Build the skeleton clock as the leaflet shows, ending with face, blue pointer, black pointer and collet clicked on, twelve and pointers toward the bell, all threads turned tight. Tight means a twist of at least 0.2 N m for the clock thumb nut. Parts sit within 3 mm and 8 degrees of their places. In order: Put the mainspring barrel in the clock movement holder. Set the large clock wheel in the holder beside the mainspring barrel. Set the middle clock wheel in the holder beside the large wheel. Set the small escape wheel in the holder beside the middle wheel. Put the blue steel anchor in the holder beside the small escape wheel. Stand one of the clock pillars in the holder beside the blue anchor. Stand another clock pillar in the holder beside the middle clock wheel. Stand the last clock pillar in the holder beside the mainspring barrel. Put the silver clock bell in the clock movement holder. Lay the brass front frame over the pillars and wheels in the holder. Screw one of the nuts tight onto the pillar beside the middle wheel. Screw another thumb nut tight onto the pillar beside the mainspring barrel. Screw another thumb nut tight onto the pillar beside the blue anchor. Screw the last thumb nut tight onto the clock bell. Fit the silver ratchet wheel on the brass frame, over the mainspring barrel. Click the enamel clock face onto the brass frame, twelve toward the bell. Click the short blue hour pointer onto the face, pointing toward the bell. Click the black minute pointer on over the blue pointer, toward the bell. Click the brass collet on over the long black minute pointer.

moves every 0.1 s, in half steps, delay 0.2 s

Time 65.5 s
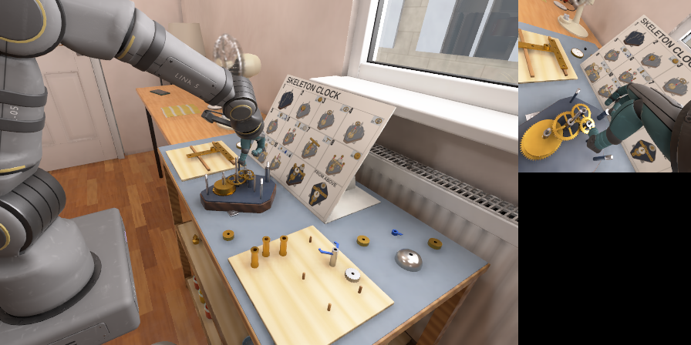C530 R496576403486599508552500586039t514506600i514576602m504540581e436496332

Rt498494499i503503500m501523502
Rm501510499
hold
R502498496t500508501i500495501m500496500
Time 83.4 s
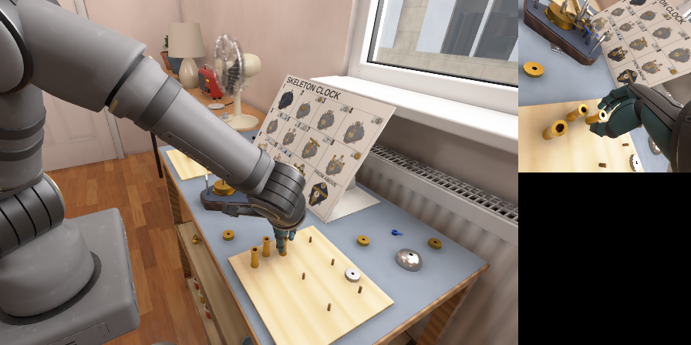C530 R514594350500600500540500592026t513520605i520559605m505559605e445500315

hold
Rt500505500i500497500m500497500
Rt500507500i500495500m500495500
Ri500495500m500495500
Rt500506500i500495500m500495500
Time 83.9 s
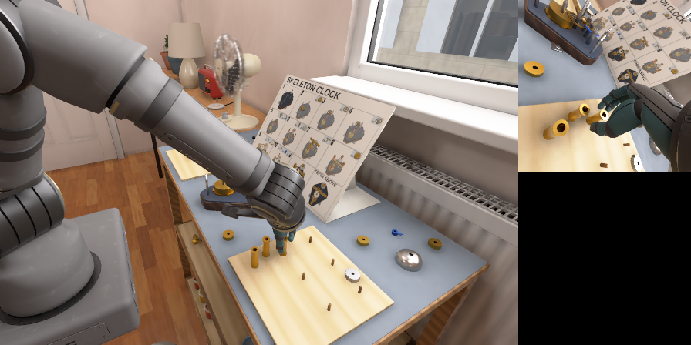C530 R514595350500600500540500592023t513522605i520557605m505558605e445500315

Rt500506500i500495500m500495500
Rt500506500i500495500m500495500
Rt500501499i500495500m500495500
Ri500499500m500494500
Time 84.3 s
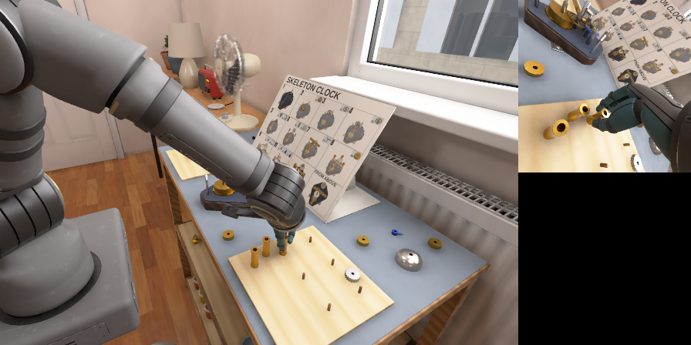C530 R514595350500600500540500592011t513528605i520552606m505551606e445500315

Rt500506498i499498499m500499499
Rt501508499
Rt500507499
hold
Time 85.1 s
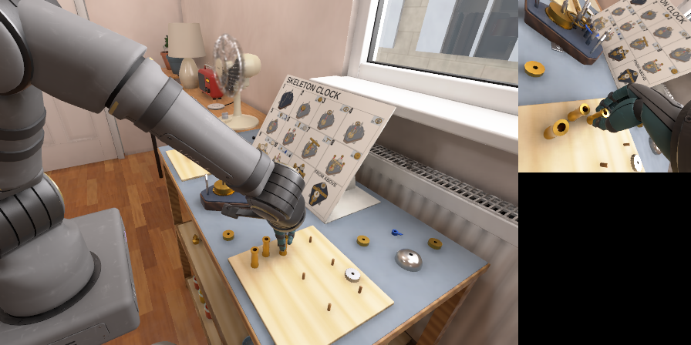C530 R514595349500600500540500592009t512529605i520551606m505550605e445500315

R499450510
R494438528500498500500
R487428551500496500500
R477424580500492500500
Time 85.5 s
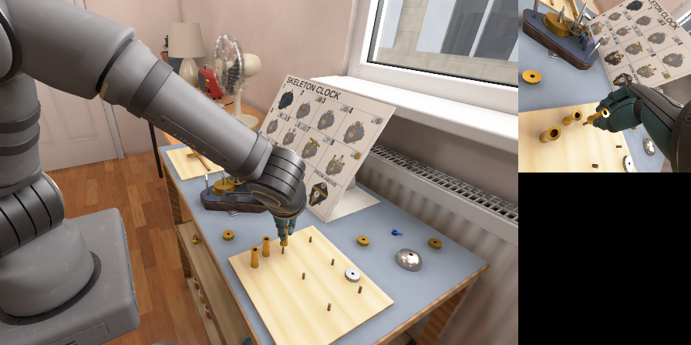C530 R514588351500600500540500592009t512529605i520551606m505550605e442499316

R472426602500490500500
R467434617500488500500
R466442624500488500500
R466456620503488501500
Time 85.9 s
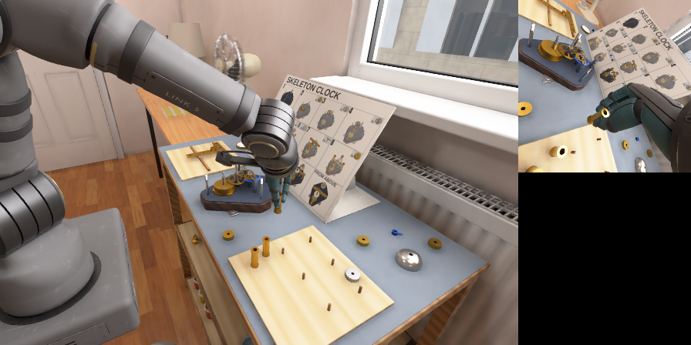C530 R510576364500600499536501593009t512529605i520551606m505550605e436495322

R470468611503490501500
R477486587503492501500
R482500565500494500500t502505498
R490512537
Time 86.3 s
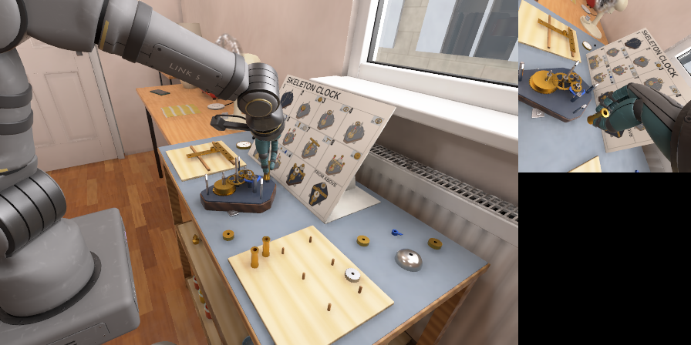C530 R505569383500600500530500595009t512529605i520551606m505550605e433494326

R494518518
R499518506
R501514502
hold
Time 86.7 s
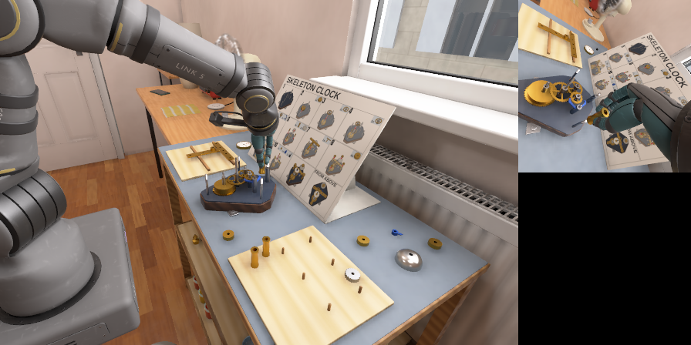C530 R503571389500600499528501596008t513530605i520551606m505550605e435495328

R502504499
hold
hold
hold
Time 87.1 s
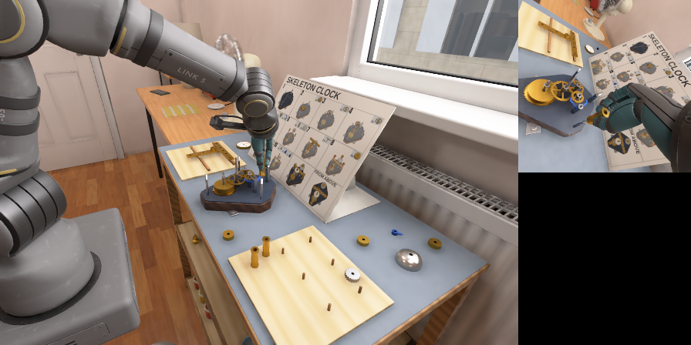C530 R503572390500600500528500596008t513530604i520551606m505550605e436495328

R499502498
R499506498
R499508498
R500510500
R500508500
R500506500
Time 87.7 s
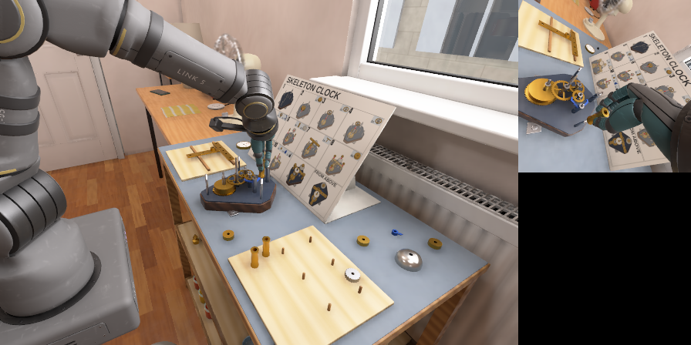C530 R503573389500600500528500596008t513530604i520551606m505550605e436495328

R500506500
hold
R502506499t500504499m500498499
hold
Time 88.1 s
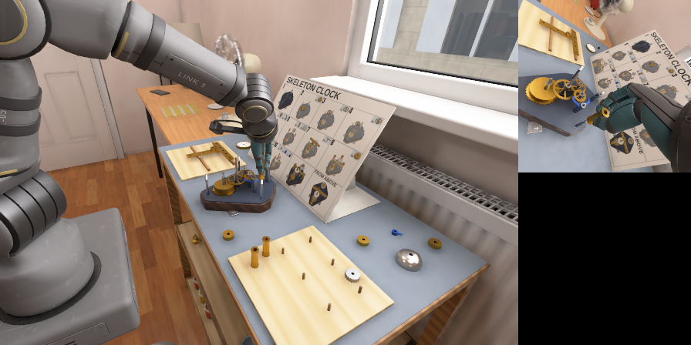C530 R503574389500600500528500596008t513530604i520551606m505550605e437495328

hold
hold
R500500500
hold
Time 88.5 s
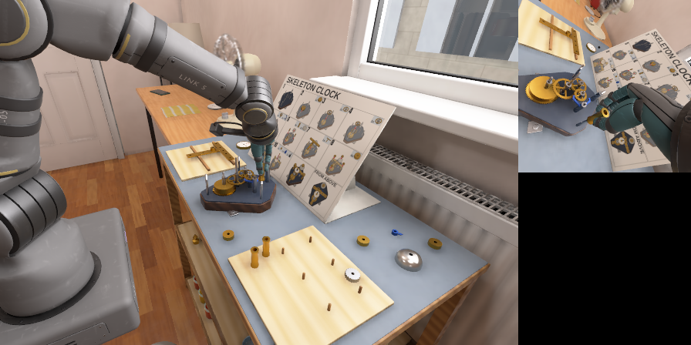C530 R503575389500600500528500596008t512530605i520551606m505550605e437496328

hold
hold
R502500499
R502502499
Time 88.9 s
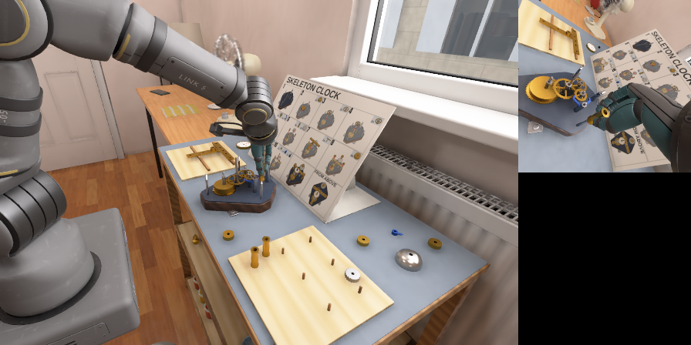C530 R503575389500600500528500596008t512530605i520551606m505550605e437496328

hold
hold
hold
R500502500
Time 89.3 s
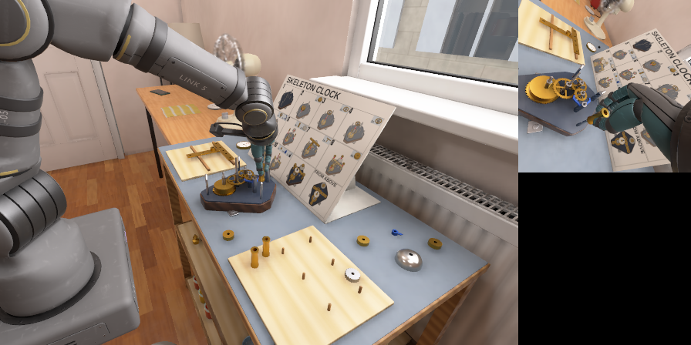C530 R503575389500600500528500596008t512530605i520551606m505550605e437496328

R500506500
R500510500
R499516498
R499522498
R499530498
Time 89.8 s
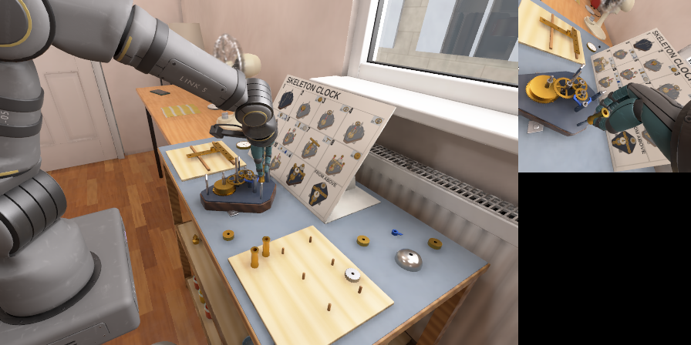C530 R503576389500600500528500596008t512530605i520551606m505550605e438496327

R500536500
R500542500
R500544500
R500542500
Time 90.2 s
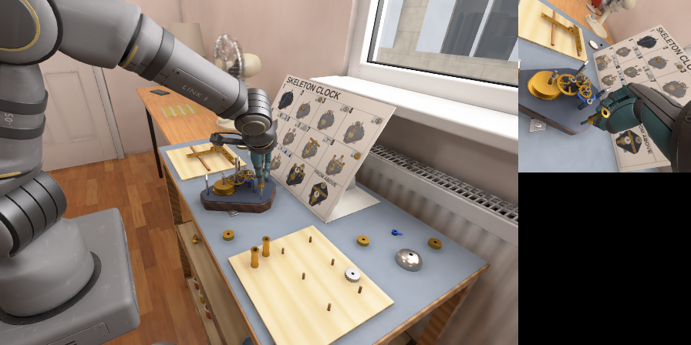C530 R502581389500600500528500596008t512530605i520551606m505550605e440497327

R500534500
R500522500
R500512500
hold
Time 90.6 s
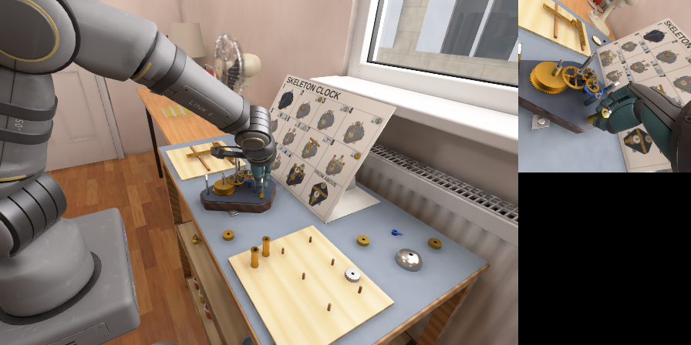C530 R502588389500600500528500596008t512529605i520551606m505550605e444499327

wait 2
Rt501502500i500499500m500499500
Rt500499500i500500501m500500501
Ri500501500m500501500
Rt500498500i500502500m500502500
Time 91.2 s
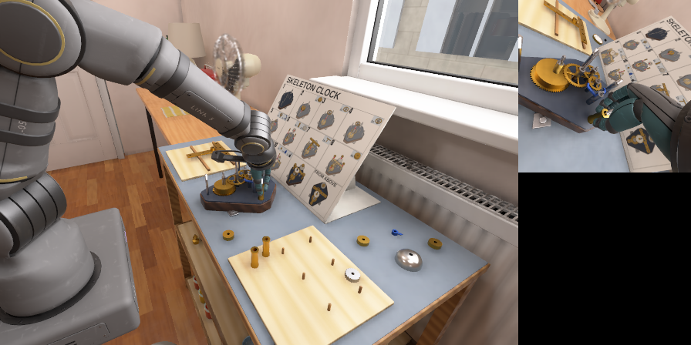C530 R502589389500600500528500596009t512529605i520551606m505550605e444499326

Ri500503499m500503499
Rt500497500i500504500m500503500
Rt501493500i500506500m500507500
Rm500505500
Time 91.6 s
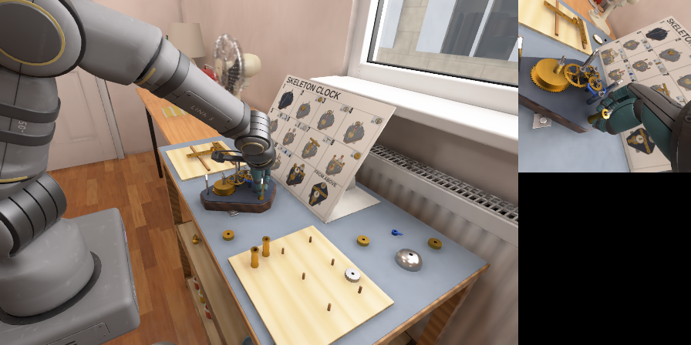C530 R502589389500600500528500596013t512527605i520553606m505552605e444499326

Rm500504500
Ri500501500
hold
hold
hold
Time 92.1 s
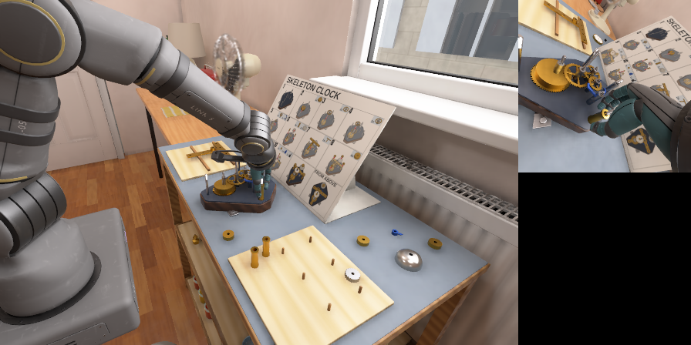C530 R502589389500600500528500596025t513520605i520558606m505558605e444499326

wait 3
R500490500
R500476500
R500454500
R502436499
R501432483500492500500
R499444453500482500500
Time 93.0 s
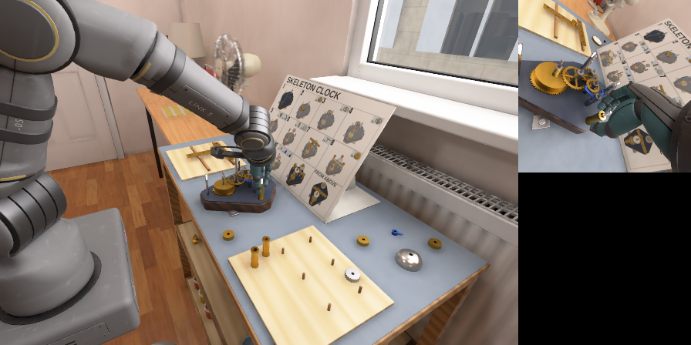C530 R502586389500600500528500596025t513520605i520558606m505558605e442498327

R498464424501470502500
R497484401501460502500
R499498388501454502500
R497506382500452500500
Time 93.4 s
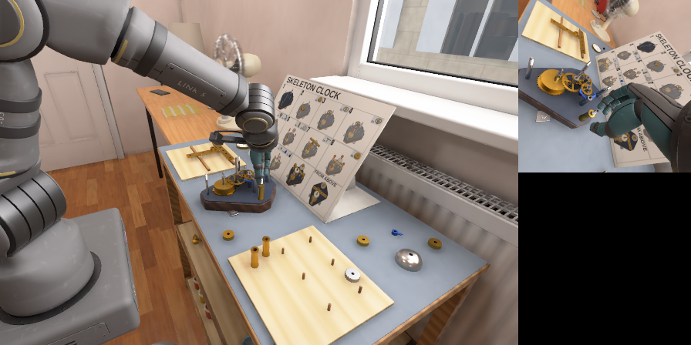C530 R502577384500600500520500598025t513520605i520558606m505558605e437496326

R496514380500452500500
R496518380498452501500
R498522386498454501500
R499526395499458503500
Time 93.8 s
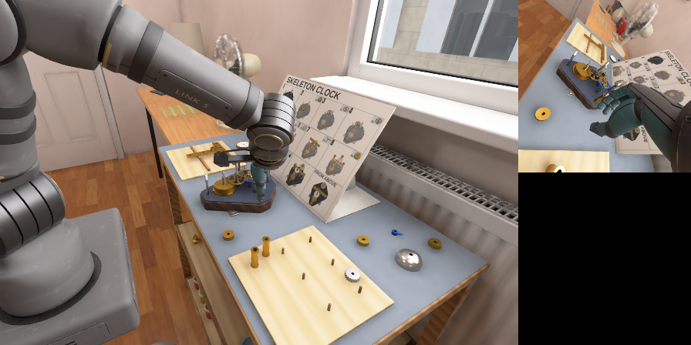C530 R502577365501600500494500600025t513520605i520558606m505558605e438496321

R497530412499466503500
R499532434498474501500
R498532459498484501500
R501528478
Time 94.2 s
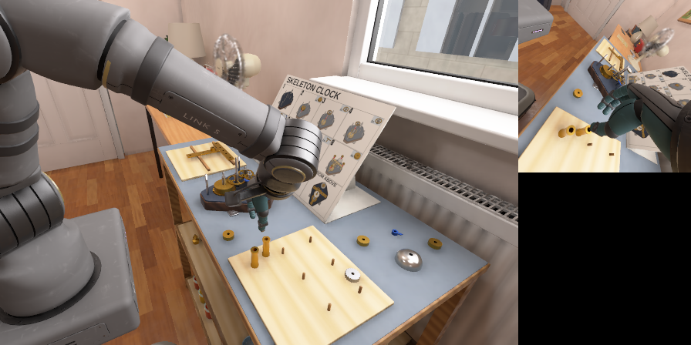C530 R501581348500600500471500596025t513520605i520558606m505558605e443499315

R500522493
R501516497
R500510500
hold
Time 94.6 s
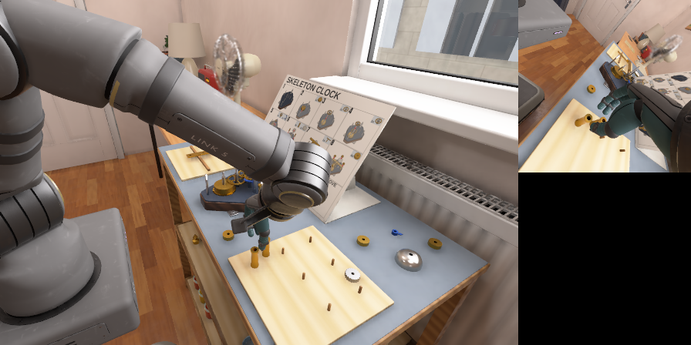C530 R501586342499600500464500593025t513520605i520558606m505558605e445501313

hold
hold
R496512498t500499500i500501500m500501500
R492522495
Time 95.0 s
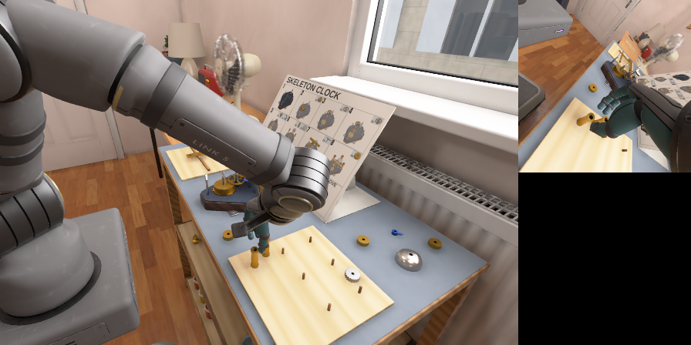C530 R501587342500600500464500593025t513520605i520558606m505558605e446501312

R492532495e506508487
R495532496
R497528499
R500522500
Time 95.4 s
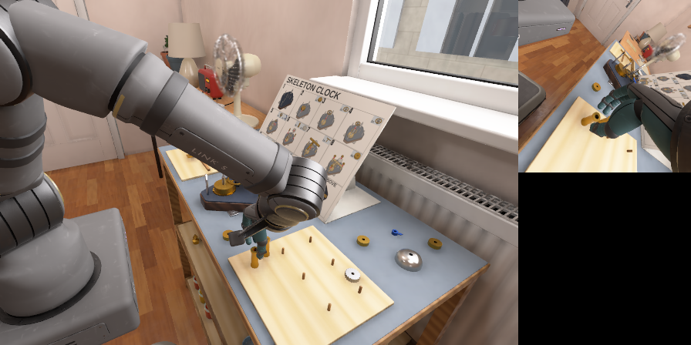C530 R500591342499600500464500593027t513520605i520559606m505559605e446502312

R500516500
R500510500
hold
hold
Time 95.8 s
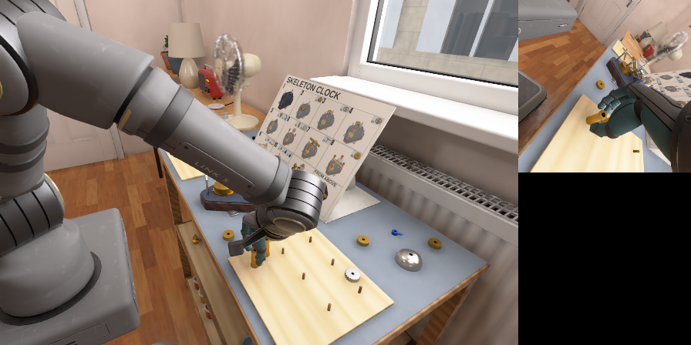C530 R500594342499600500464500593027t512520605i520559606m505559605e448504310

hold
Rt500504500i500496500m500497500
R499500498t500507500i500494500m500495500
Ri500493500
Rt500506500i500493500m500495500
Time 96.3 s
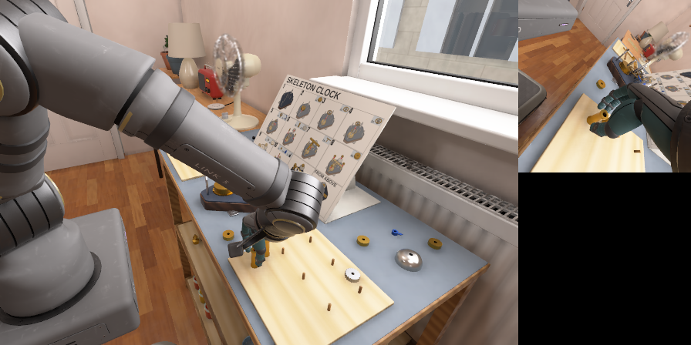C530 R499595342500600500464500593024t513521605i520558606m505558605e448504310

Rt500506500i500493500m500495500
Rt500505500i500493500m500495500
Ri500493499m500495500
Rt500504499i499497499m500499500
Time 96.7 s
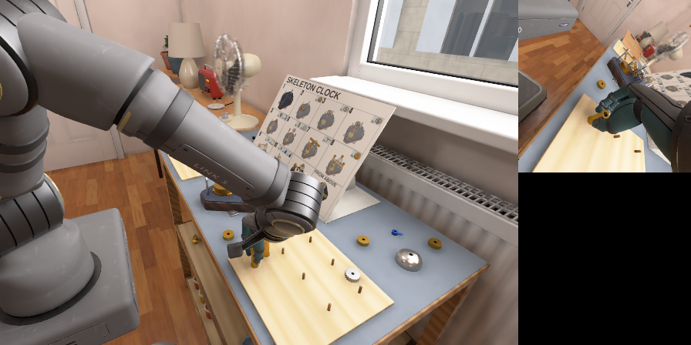C530 R499595341500600500464500593010t513528605i520550606m505552605e448504310

Rm500500499
Rt501505498i499499499m500500499
hold
hold
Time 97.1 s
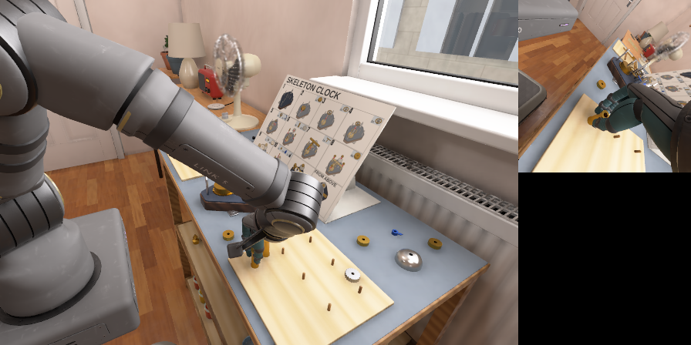C530 R499595341500600500464500593009t512528605i520548606m505551606e448504310

R502486499
R502472499
R502462499
R501458502
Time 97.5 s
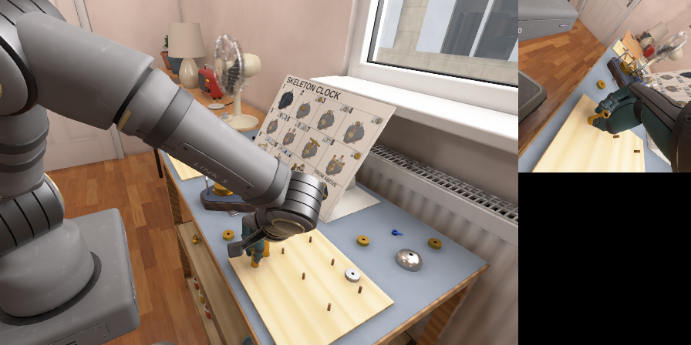C530 R499594341499600500464500593009t512529605i520549606m505552605e448504310

R500454504
R499448510500502500500
R497440533500508500500
R490432560500516500500
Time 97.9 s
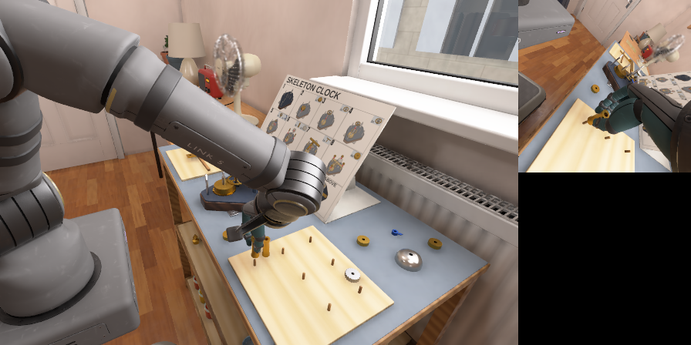C530 R499587342500600500464500593009t512529605i520549606m505552605e445501312

R486432591500526500500
R482436612500534500500
R478444629502538499500
R477450634502540499500
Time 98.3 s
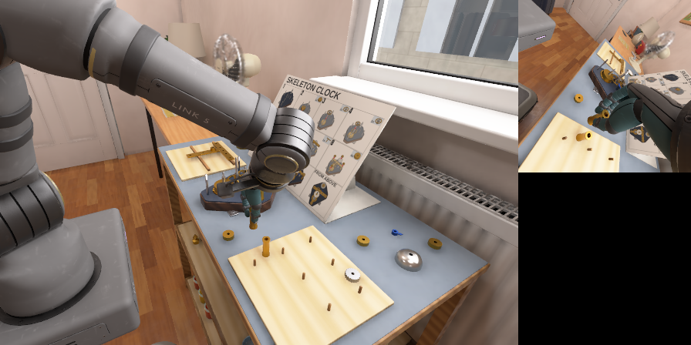C530 R498576352500600499474501596009t512529605i520549606m505552605e439497317

R478458639503540501500
R476464640503542501500
R477470641503542501500
R478474643500542500500
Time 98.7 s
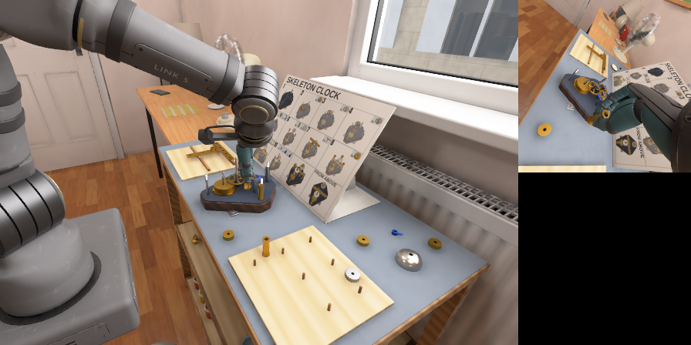C530 R494568374500600499496501600009t512529605i520549606m505552605e430493325

R478480643502542499500
R478486643502542499500
R478498636502540499500
R481510622502536499500
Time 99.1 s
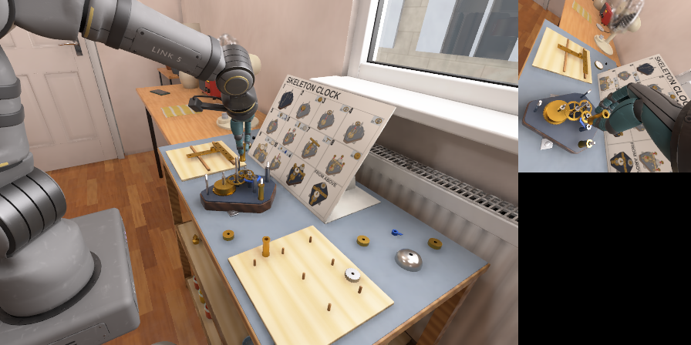C530 R490564397499600499520501598009t512529605i520549606m505552605e427493329

R488524590503526498500
R492536559503516498500
R497536530
R500532512
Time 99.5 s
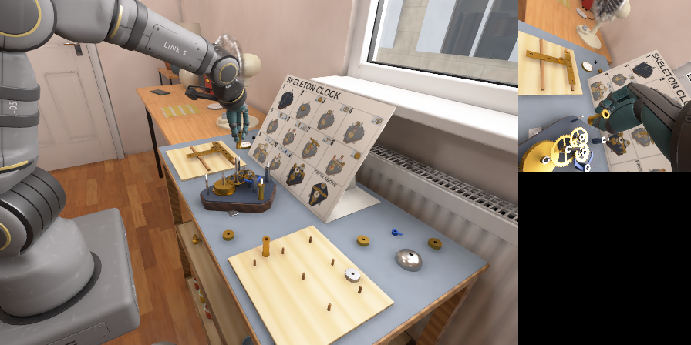C530 R487566416499600499538501592009t512529605i520549606m505552605e432494333

R501522502
R502516499
R502510499
hold
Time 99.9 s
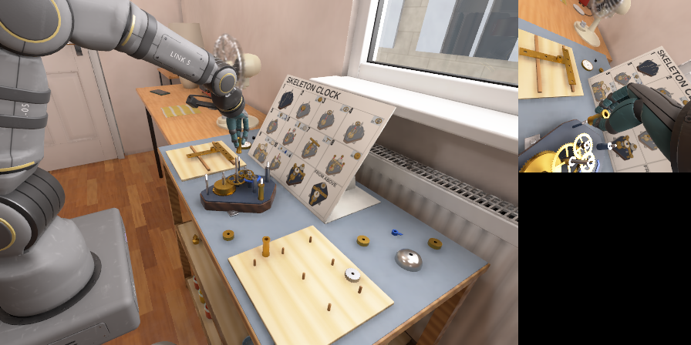C530 R487571418500600500540500592009t512529605i520549606m505552605e435496335

hold
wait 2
R499502498
R497504499
R497508499
